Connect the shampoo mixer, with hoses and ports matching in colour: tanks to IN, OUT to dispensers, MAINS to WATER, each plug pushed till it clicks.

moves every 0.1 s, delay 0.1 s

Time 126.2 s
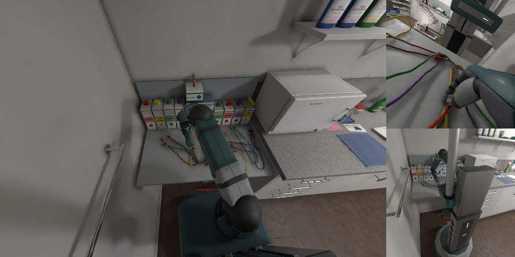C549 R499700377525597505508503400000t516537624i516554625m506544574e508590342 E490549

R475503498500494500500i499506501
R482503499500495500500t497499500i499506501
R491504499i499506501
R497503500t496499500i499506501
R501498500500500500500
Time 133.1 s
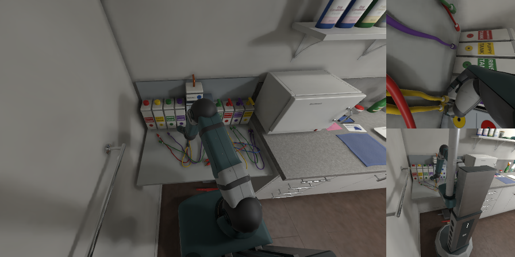C549 R484700418529571564410497544019t503519623i515563625m506544574e510581340 E490549

Rt514532492i505475489
Rt514531491i504479489m500500497
Rt514528492i503483491m500500497
Rt515524494i503486493m500500497
Rt512514497i501492497m500500497
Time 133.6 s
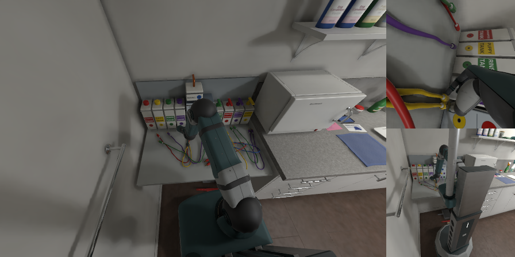C549 R483700418528571564410497544000t504536620i519546619m506544570e510582339 E490549

Rt513514497i501491497m500500497
hold
Rt513509499i500498499m500500501
Rt511499502i498509502m500499505
Rt510492504i497518505m500500507
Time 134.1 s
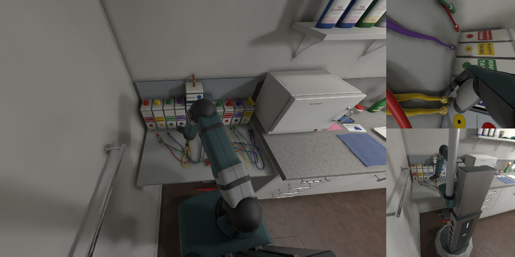C549 R483700418528571564410496544000t503538620i519546621m506544567e510582339 E490549

Rt511491504i497519505m500500502
Rt513490504m500500502
Rt517492504i499504501m500500502
Rt520493503m500500502
Rt517505503i500494500
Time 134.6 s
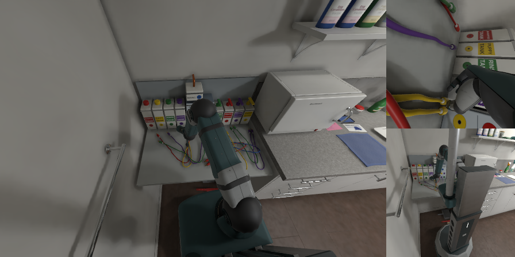C549 R483700418528571564410496543011t502528623i516566626m506543573e510582339 E490549

Rt513509501
Rt503504499i501493499
Rt503507499i501496499
Rt504516496i503485495m500500499
Rt505528491i505474490m500500497
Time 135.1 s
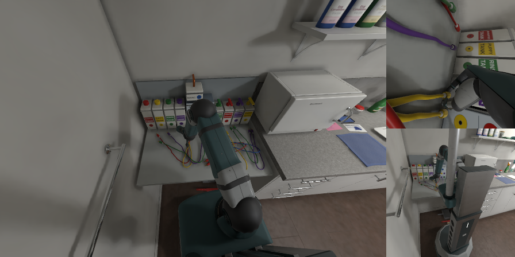C549 R483701418528572564410496544009t513529625i515563626m506544574e510582339 E490549

Rt506533486i507467484
Rt505529487m500500497
Rt505525489i506472487m500500497
Rm500500497
Rm500500497
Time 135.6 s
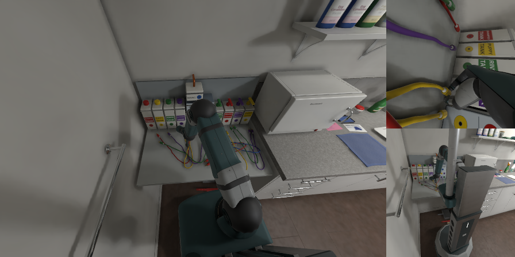C549 R482701418528572564410496544000t512538623i516558625m506544570e510582339 E490549

hold
Rt507525489m500500497
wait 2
Rt504513495i503486494
Rt499500500i500499500m500500501
Rt500498500i500502500
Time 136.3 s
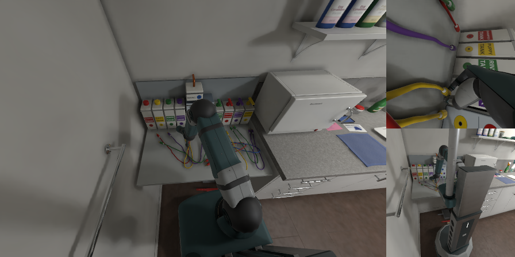C549 R482701418528572564410496544000t512538623i516558625m507544566e510582339 E490549

Rt500497500i499504500
Rt502494500i499506500m500500502
Rt504494500i499507500m500499504
Rt505494500i499509501m500498504
Rt503497501i499509502m500499504
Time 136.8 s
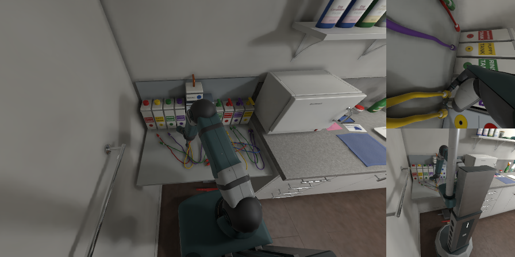C549 R483701418528572564410496544006t512531624i516561624m507544568e510582339 E490549

R500503500t504498501i499508502
R500502500t503503500i500501500m500501503
R500502495t504511497i502490497m500501500
R500502486500499500500t504518495i503482495m500500497
R500502483t504520494i503480494
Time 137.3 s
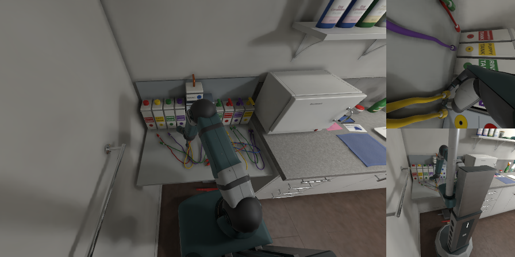C549 R483701416528572564410496543004t513534623i515563624m507543572e510581338 E490549

R500503489t503517494i503481493m500500497
Rt503513496i503486495m500500497
R501503499499500499500t503507498i502492498m500500497
Rt503509497i501491497m500500497
R501504499t504519493i503482493m500500497
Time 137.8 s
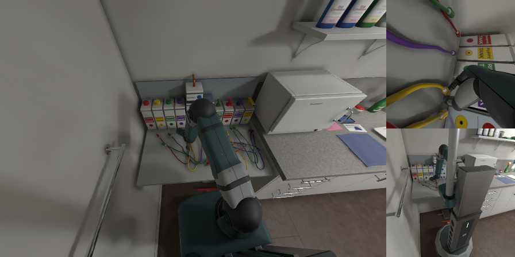C549 R483701413527571565410496543000t513537623i516559624m507543567e509581338 E490549

Rt504523490i504477490m500501498
Rt505524489i505476489m500501498
hold
Rm500501498
hold
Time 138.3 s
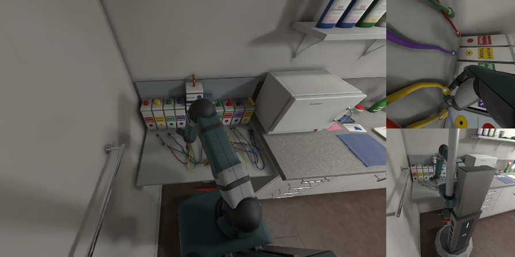C549 R483701413527571565410496542000t513538622i516559623m507544564e509581338 E490549

hold
R501502499
R501500499
R499494498
R496486497500498498500
R486478494503492494500t505521491i504479491
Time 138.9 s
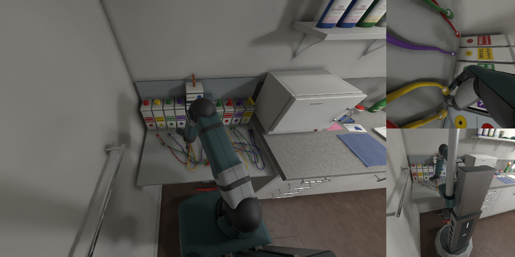C549 R482699412527572564409496542000t513538622i516559624m507545563e509580337 E490549

R477476490505486488500t504514495i502485495
R471479487507481483500t503508498i501491498m500501499
R469485486508479481500
R468490486510478480500t504512496i502488496
R468493487510478480500t504516494i503486495m500500501
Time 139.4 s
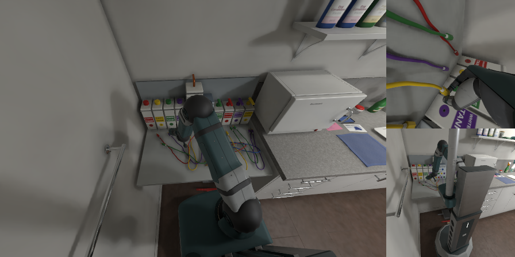C549 R469689407523557579403517515001t514536623i516559624m507546562e505572330 E490549

R467494487511478481500t504519492i503483493
R466495487512478481500t504522491i503480492
R465497487512478482500t504524489i503478489
R463498487512478482500t504525488i504477489
R462499488511479484500
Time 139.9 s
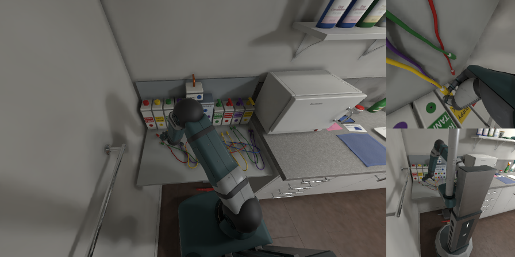C549 R451686401503534594414550485000t514537623i518558624m507545563e497572325 E490549

R461499489510481487500i501477489
R459500492507486492500
R459501495503490496500t505518493i500483492
R466503503500495499500t504510497i499490496m500500499
R475504511498500502500t504508498i499492497
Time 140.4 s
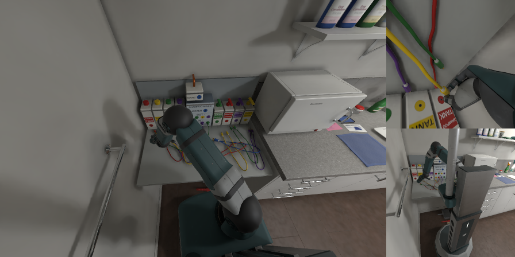C549 R431685397483522596430566472000t514538623i518559624m507545563e489576322 E490549

R489503513492507508500
R500501512487514513500
R507500510484518516500
R508500509483519516500t500510496m500500501
R508500509483519517500
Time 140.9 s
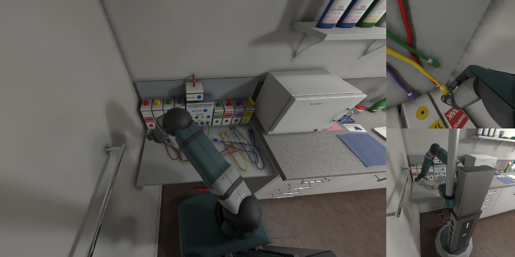C549 R429687403496538592414546477001t516536623i516559624m507545562e488579324 E490549

R509500509484520517500
R510501509484520517500
R510501509484520517500
R510502510485520517500
R511503511486519516500
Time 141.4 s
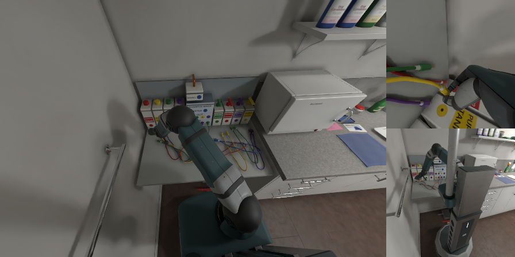C549 R434689407512567573401512505001t514536623i516559624m507545563e492579327 E490549

R509503511491514511500
R507503509495508506500
R504503505
R502501502
R501499501500500500500
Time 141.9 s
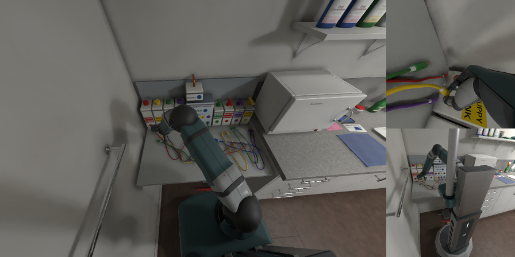C549 R437691410514575565402503519001t514536623i516559624m507545563e493581328 E490549

hold
R500500500
hold
R500500500
hold
R500499499
R500496494
R500493486500499500500
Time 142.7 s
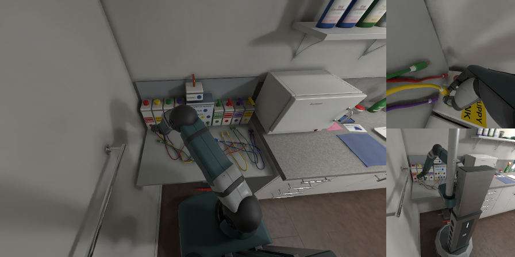C549 R437690410514575565402503519001t514536623i516559624m507545563e493581328 E490549

R499490476500498500500
R498489468499497500500
R497490465498498501500t503512496i502490497
R497493464497498502500t503510497i501492497
R496497464497498502500
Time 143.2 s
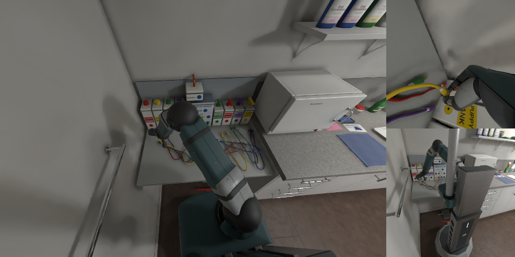C549 R436685396511576564401501515000t514537623i516559624m507545563e493572322 E490549

R495500463496498502500
R494504464495499502500
R492507465495499503500
R490513468495499503500
R488519472495499502500
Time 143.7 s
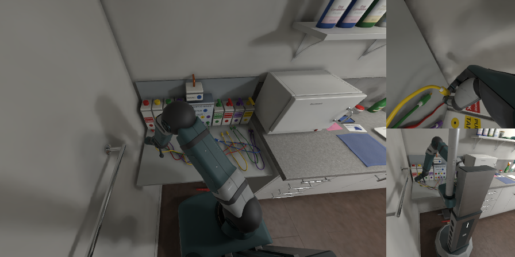C549 R433687377506581559401498512001t514536623i516559624m507545563e491567316 E490549

R487526481496499502500
R486530491
R488526499498500501500t503512496i501491497
R492518502499500500500t504515495i502488496
R497509502t505518493i502485495
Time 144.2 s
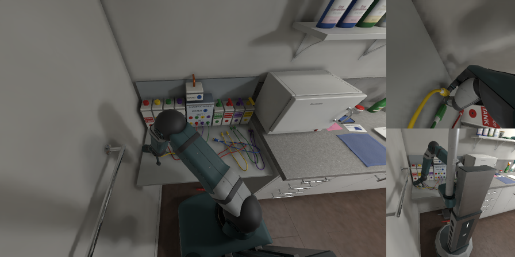C549 R427700371503584554401497511001t512536623i516558624m507545563e484575316 E490549

Rt506522491i503484493
Rt507525489i503482492
Rt508527487i504479490
Ri504480491
Rt508527488
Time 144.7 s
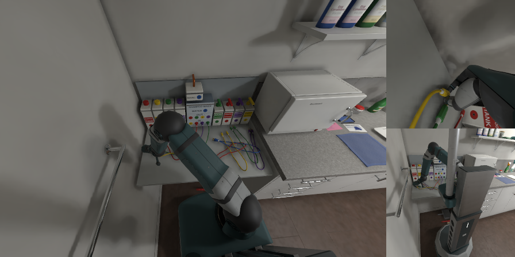C549 R426701371503584555401496511000t512537623i516557623m507545563e483577317 E490549

hold
hold
hold
Rt506519492i502486494
Rt502506499i501496499
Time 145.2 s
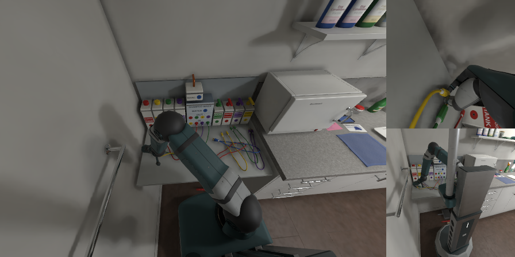C549 R426701371503584555401496511000t511537623i516557623m507545563e483577317 E490549

Rt500499500i500501500
Rt501497500i500504500
Rt501495500i499506501
Rt504492500i499512502m500501503
Rt505491501i499515503m499498507
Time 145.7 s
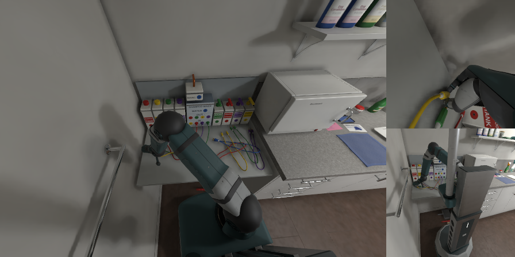C549 R426701371503584555401496511005t510531623i516558623m507545563e483577317 E490549

Rt506492501i499517503m499498508
Rt506494501i499515502m499499505
Rt507495501i500511501m500501503
R501502500t505498501i500502500m500500504
R501499499t504511499i502486498m500499502
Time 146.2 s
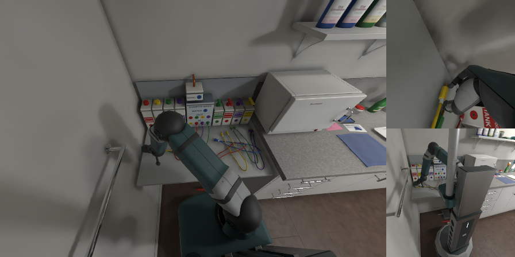C549 R426701371503584555401496511021t513525623i515578626m506544571e483577317 E490549

R501494497t504522495i503473494m500499498
R501485494500499500500t505531489i504467489
R500477493t503521492i503478492m500500497
R500473492500499500500t499482505i498514505m500500502
R500473492500499500500
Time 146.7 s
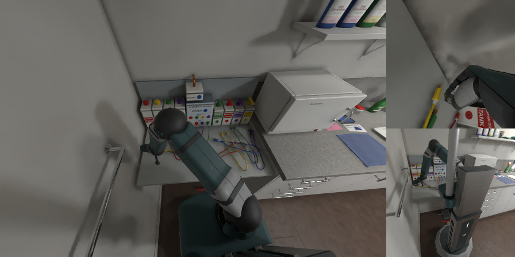C549 R426692368502584555401497510000t517543620i518555622m506543570e486570313 E490549

R500476493500499500500
R499481495t499492501m500500502
R500490497m500500502
hold
R500500500500500500500
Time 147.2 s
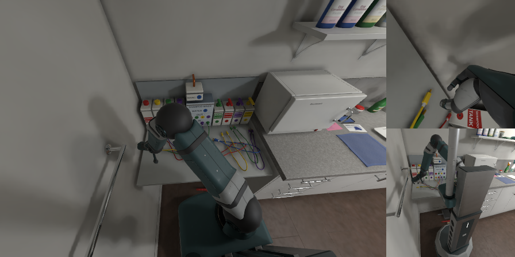C549 R426685366502584555400497508015t515525624i516568626m506543574e489564310 E490549

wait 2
R501500501t500502500i500498500
R505496504500501500500t500504499i500496499
R511492509500502500500t501508498i501491498m500500498
R524490518501505500500t500501500i499500500m500501500
R536490526503507500500
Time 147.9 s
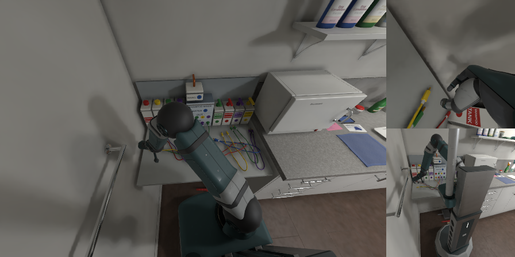C549 R428683368503584555401497510009t515529624i516564625m506543574e490562310 E490549

R543492531504508500500i499504501m500500501
R545495533504508499500
R545497534504508499500
R545499533504508499500
R545499533504508499500
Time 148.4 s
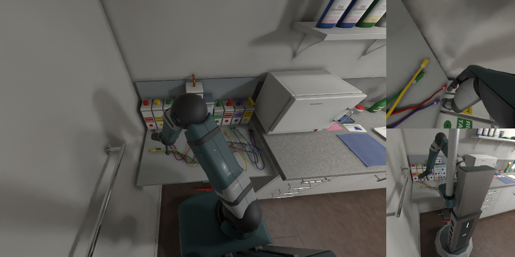C549 R450679385511580559403496524011t515528624i515566626m506544574e501559317 E490549

R545500534504508498500
R545501534504508498500
R546502534504508498500
R546502533504508498500
R545503533503508498500
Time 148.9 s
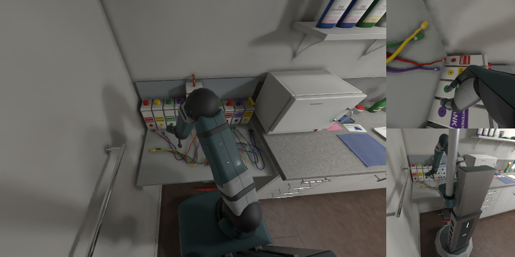C549 R473680402522575562407496537011t515528624i515566626m506544574e510562325 E490549

R545505533503508498500
R543506531503508499500
R531507523502506499500
R518506513
R508504505
